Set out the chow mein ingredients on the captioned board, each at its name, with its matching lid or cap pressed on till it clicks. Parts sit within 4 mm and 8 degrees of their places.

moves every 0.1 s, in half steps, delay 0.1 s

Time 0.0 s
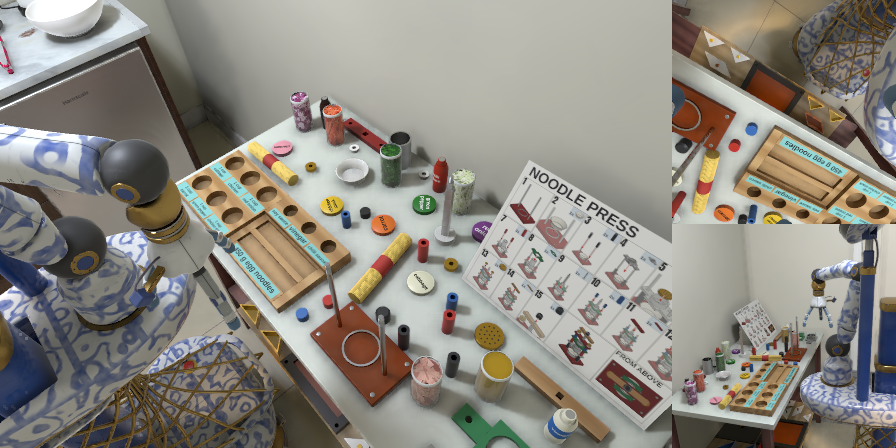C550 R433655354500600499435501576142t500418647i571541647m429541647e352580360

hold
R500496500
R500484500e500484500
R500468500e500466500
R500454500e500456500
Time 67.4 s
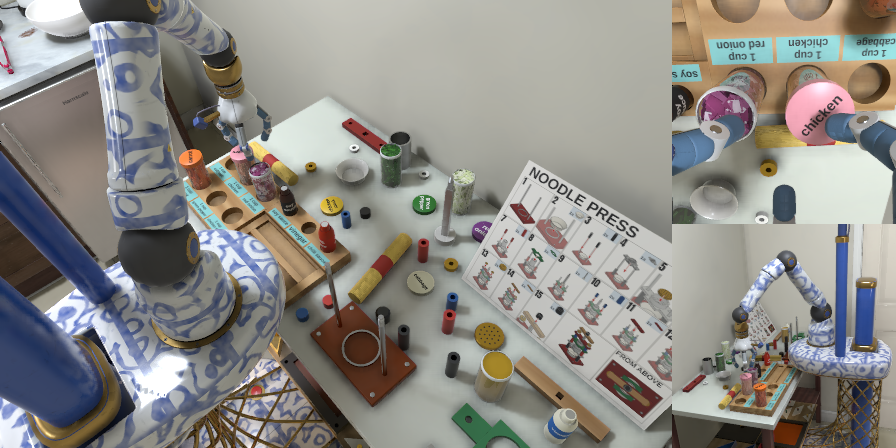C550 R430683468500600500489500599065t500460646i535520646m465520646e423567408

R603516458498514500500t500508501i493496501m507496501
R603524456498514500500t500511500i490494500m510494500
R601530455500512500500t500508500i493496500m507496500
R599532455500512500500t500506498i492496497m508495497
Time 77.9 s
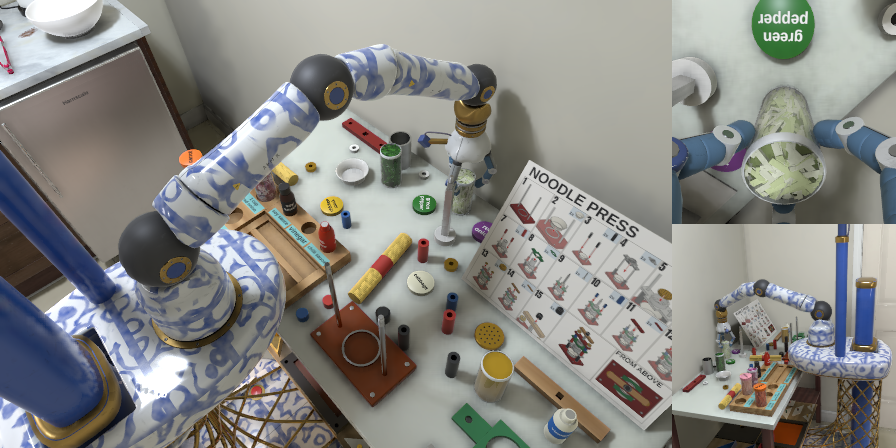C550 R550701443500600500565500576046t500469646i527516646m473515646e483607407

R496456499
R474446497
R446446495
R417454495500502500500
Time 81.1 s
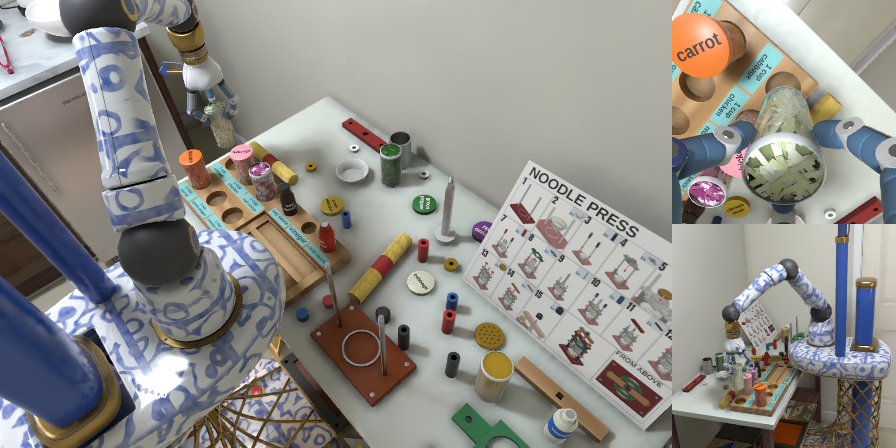C550 R408677488500600499565501576046t500469646i527516646m473515646e410575416

R502560498
R500532498
R500510498
hold
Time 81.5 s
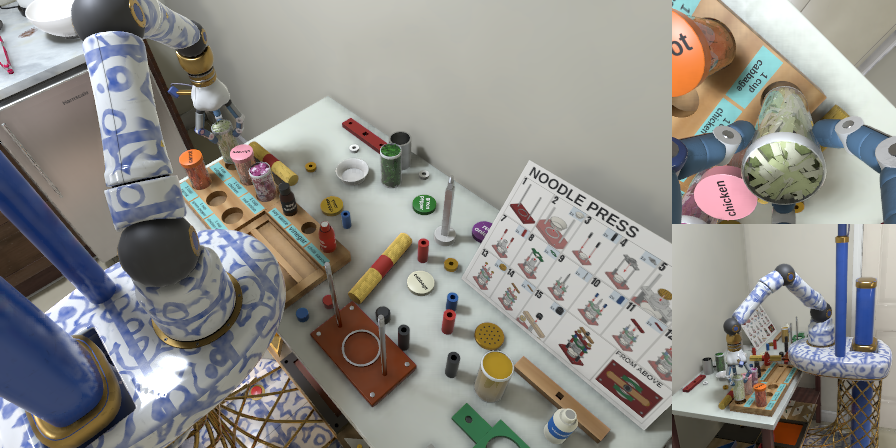C550 R408688488500600500565501576046t500469646i527515646m474515646e409580420

hold
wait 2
R500506498
R498514498
R498520498
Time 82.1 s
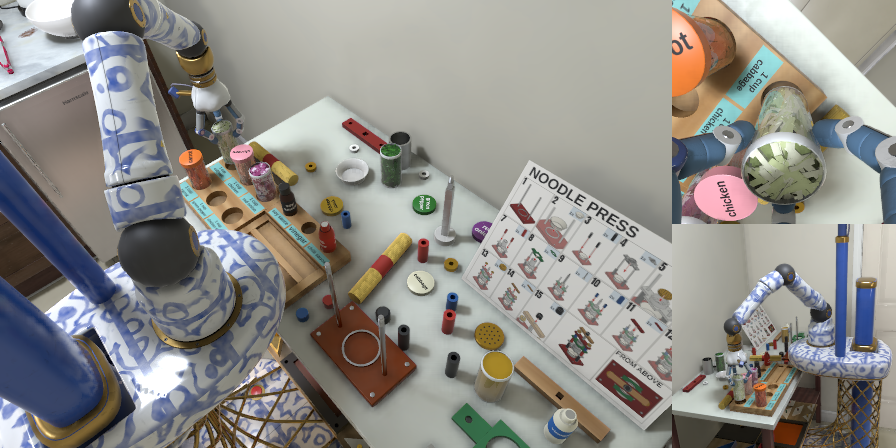C550 R408689488500600500565500576046t500469646i527515646m474515646e409580421

R500522498
R500524500
R500524500
R500522500
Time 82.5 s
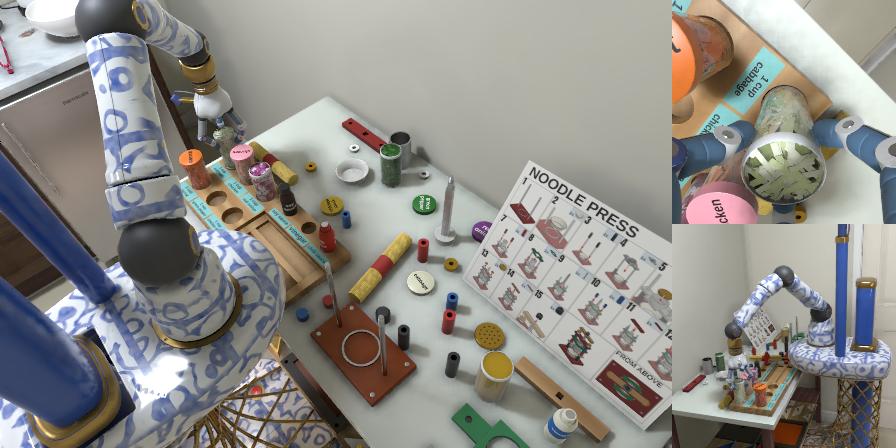C550 R408694488500600500565501576046t500469646i527515646m474515646e409582422

R500518500
R500508500
hold
hold
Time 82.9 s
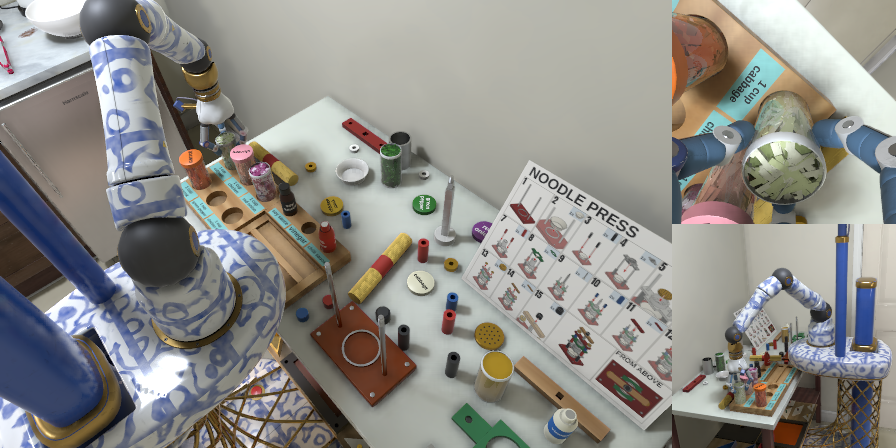C550 R408698488500600500565501576046t500469646i527515646m474515646e409584424

hold
Rt500510497i488493495m510494496
Rt500503499i496497499m504498499
R500496500t500499500i501500500m499500500
R500492500t500499500i501500500m499501500
R500476500t500498500i501501500m499501500
R502460498t500498500i501501500m498501500
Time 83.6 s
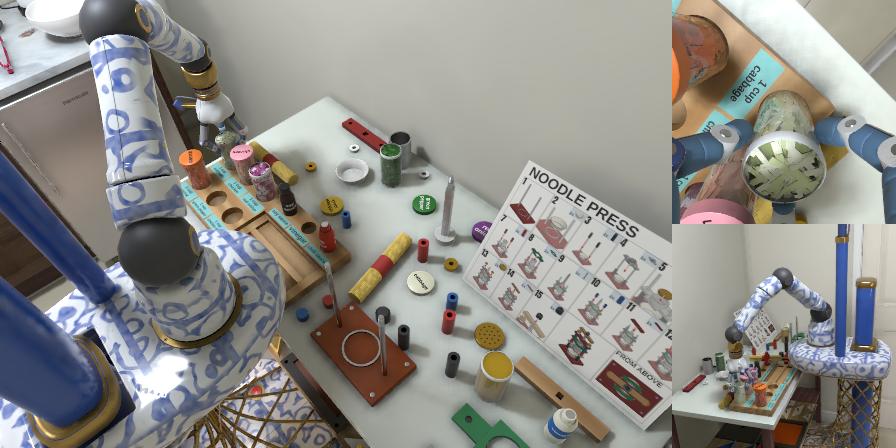C550 R408696488499600500565501576050t500467646i529516646m472516646e409583424

R513444497t500496500i503502500m497502500
R530440494500502500500t500497500
R558450487500504500500m497502500
R583468482500504500500t500499500
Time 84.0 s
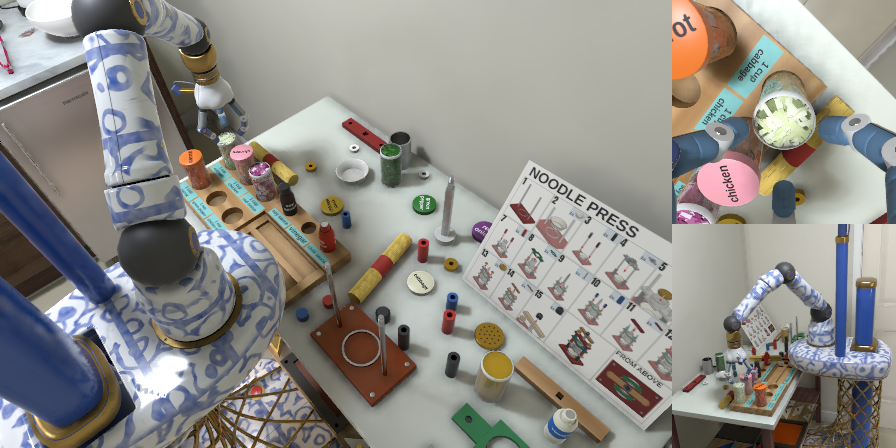C550 R412685487500600500566500575056t500463646i532518646m469518646e411578419

R598484481498504500500t500499500i501501500
R606494481498506500500t500497500i503502500m497502500
R606502481
R606504479500504498500
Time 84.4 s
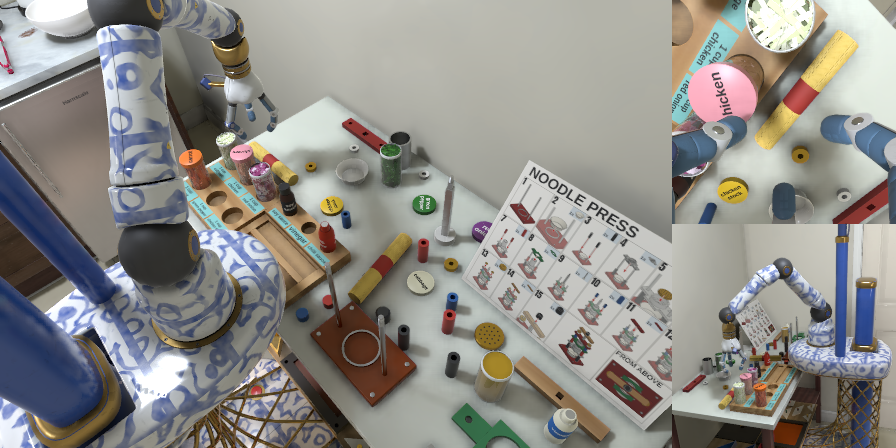C550 R433682483499600500569500573061t500461646i534519646m467519646e420574416

R606504479500506498500e537502499
R606502479500506500500
R602502478498506500500
R606504479
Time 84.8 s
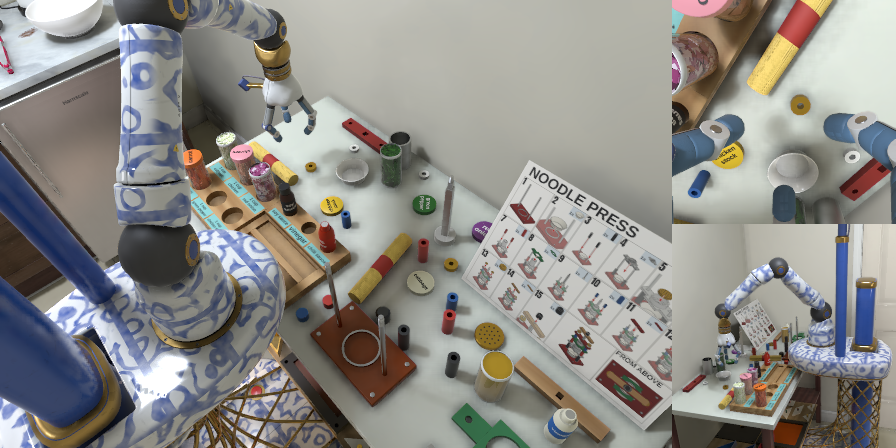C550 R455683479499600500571500570064t500460646i535520646m465520646e429575416

R606502479500504498500
R604502478500506498500
R604502480500506500500
R604504480500504500500
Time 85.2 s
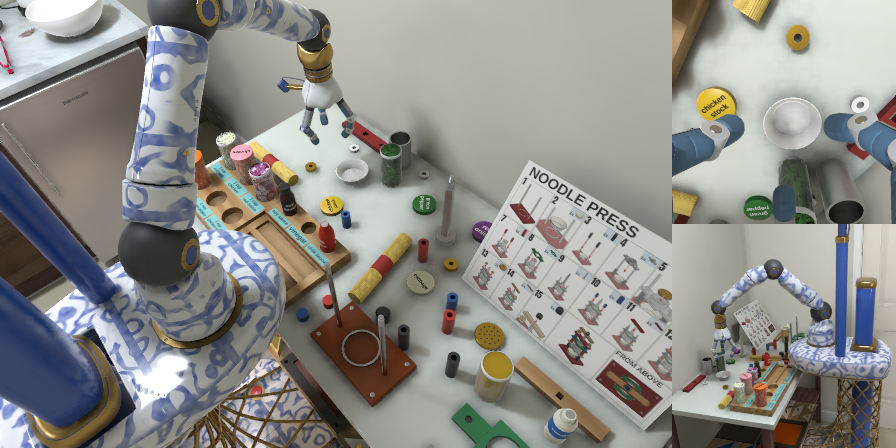C550 R478683475500600500574500567064t500460646i535520646m465520646e439577416

R604504480500504498500
R602504480500506498500
R596506481
R585508483500504500500
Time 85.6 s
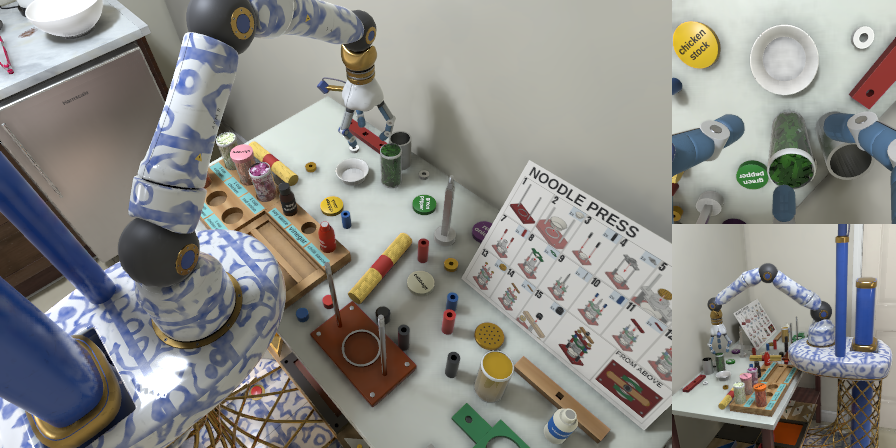C550 R500684471500600500576500565064t500460646i535520646m465520646e451583417

R559512490
R536514493500502498500
R515510497
hold
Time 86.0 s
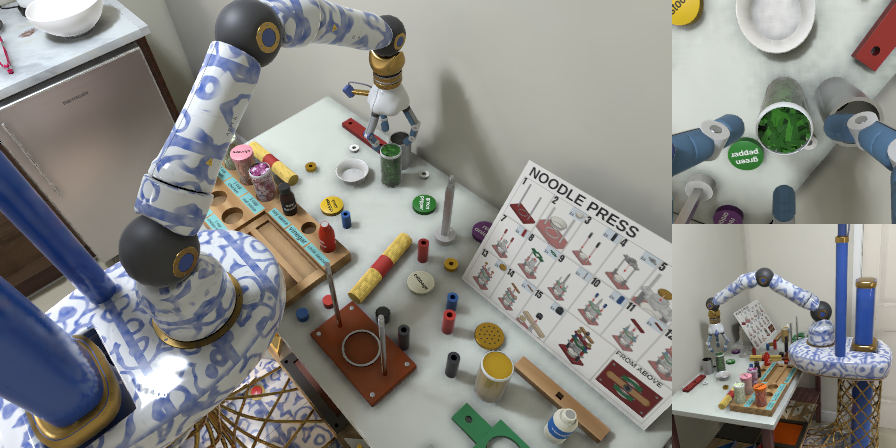C550 R511687469500600500577500563064t500460646i535520646m465520646e459589417

R500500500
hold
R500502500
R500514500
R500530500
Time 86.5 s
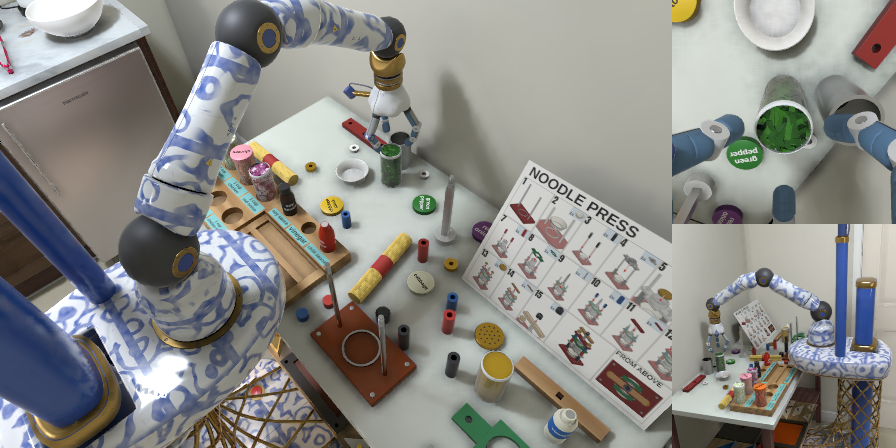C550 R511688469500600500577500563064t500460646i535520646m465520646e459589417

R502546498
R502554498
R500544498
R500530500t500502500i498499500m502499500
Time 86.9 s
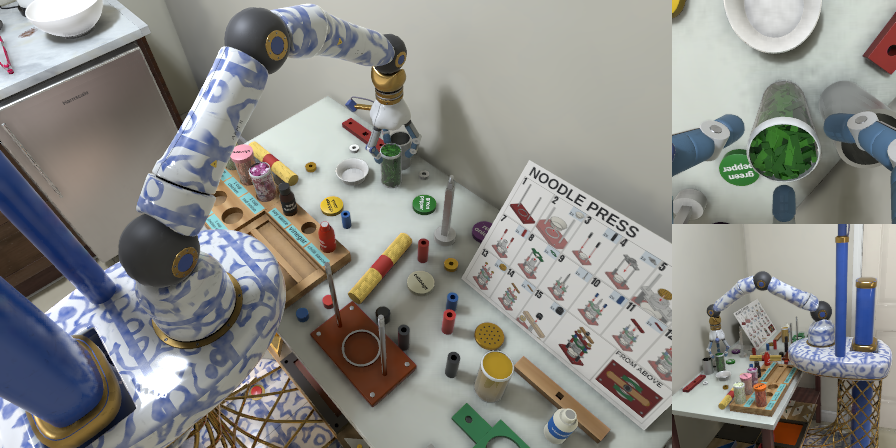C550 R511698469500600500577500563064t500460646i535520646m465520646e461593419

R500514500t500508500i493496500m507496500
R500506500t500511500i490495500m510494500
Rt500511500i490495500m510494500
Rt500500499i499500500m501500500
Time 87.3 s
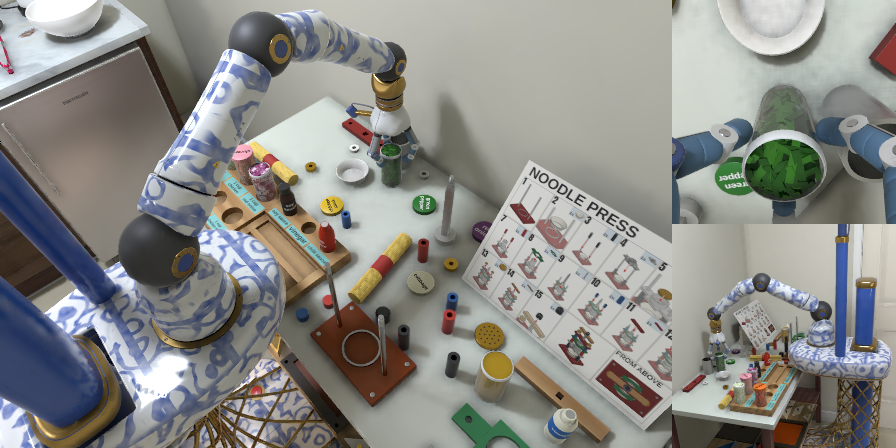C550 R511701469500600500577500563049t500468647i529517647m472516646e462595420

Rt500504498i493495497m505497498
Rt500509496i487491494m512493495
R498496500t500512496i484489493m515491494
R495478497i485490494m514492494
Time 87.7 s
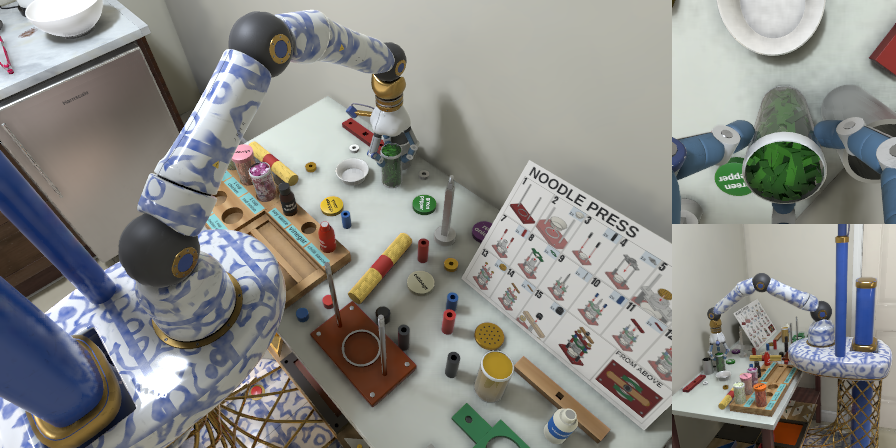C550 R511701469500600500577500563046t500469646i527516646m473515646e462595420

R489454496500502500500m514493494
R468432487t500512496
R447422479500504500500m513494495
R426422473
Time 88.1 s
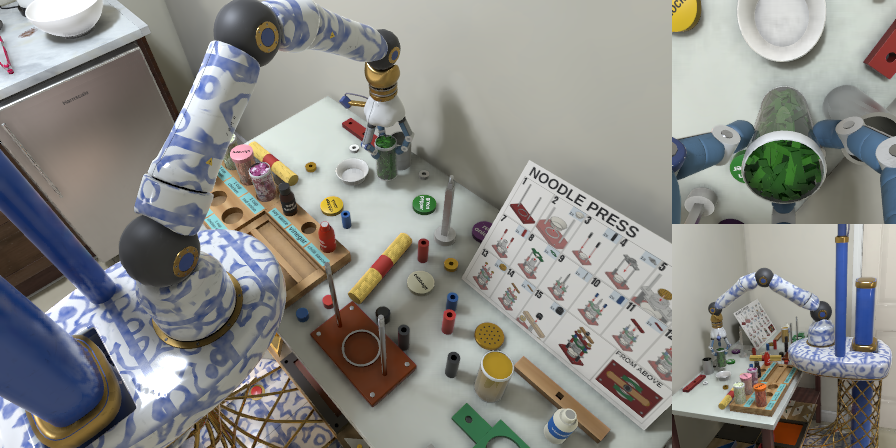C550 R507691467500600500578500563046t500469646i527515646m474515645e458589417

R417430469500504502500
R407438465500504502500
R405444464500506502500e432436453
R401448463
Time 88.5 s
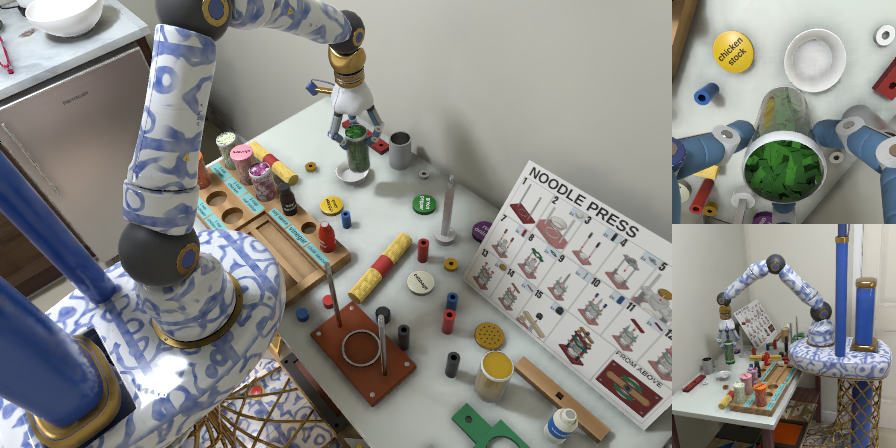C550 R489677460500600501580499560046t500469646i527515646m474515645e446573408

R399452467500504502500
R398458471498504502500i486490494
R393464476498506502500
R387470483
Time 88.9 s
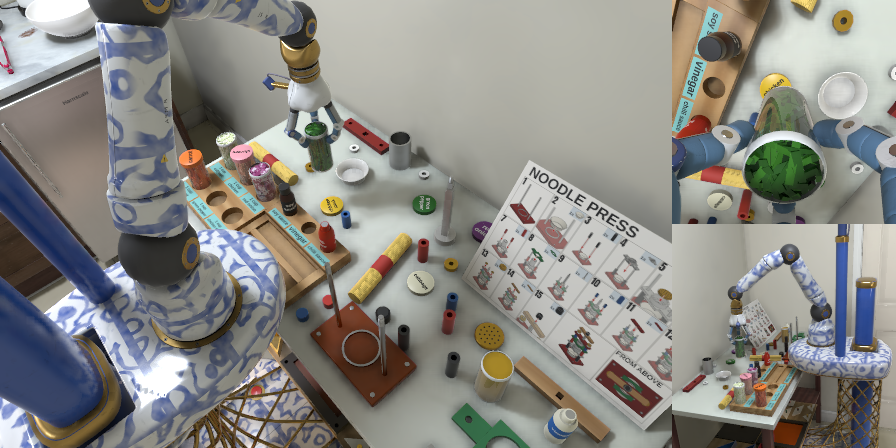C550 R468667453501600500582499558046t500469646i527515646m474515645e433561396

R386478489500504502500
R385484495500504502500
R385492501500506502500
R386500509
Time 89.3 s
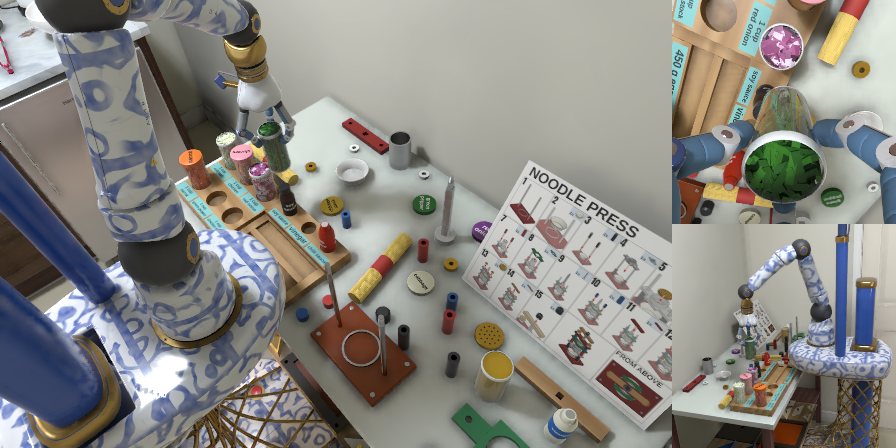C550 R444663451501600500584499555046t500469646i527515646m474515645e424556386

R385506515500504502500
R386514518500504502500
R390524518500504502500i486490494m512492495
R401538516500504502500
